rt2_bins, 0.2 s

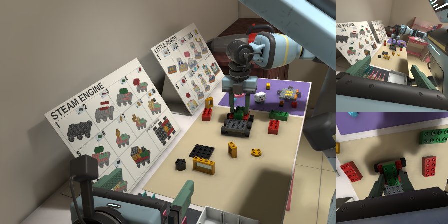R 495 -337 57, -2 2 -100, -99 -16 2, 40. L 415 306 266, 18 -96 -23, -98 -19 0, 110. Base. Camera 182 586 577, 49 -73 -47, -85 -51 -10

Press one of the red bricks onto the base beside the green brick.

0 128 128 131 128 128 128 161 128 128 128 128 128 128 0 128 128 128
